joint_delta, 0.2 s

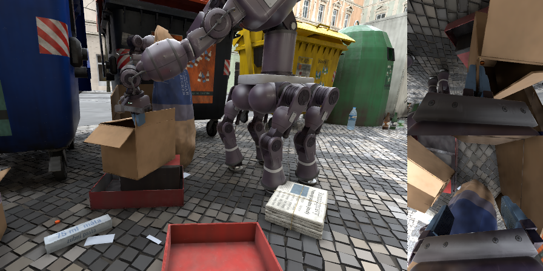R joints 51 57 -3 96 52 -94 20, 695 -424 591, 0 0 -100, 0 -100 0, 94. L joints 91 6 2 22 19 -71 49, 778 33 392, -18 -23 -96, 62 -78 7, 3. Torso joints 26. Camera 935 843 529, -47 -85 -23, -88 47 3

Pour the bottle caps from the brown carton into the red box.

L500500500501500499500497
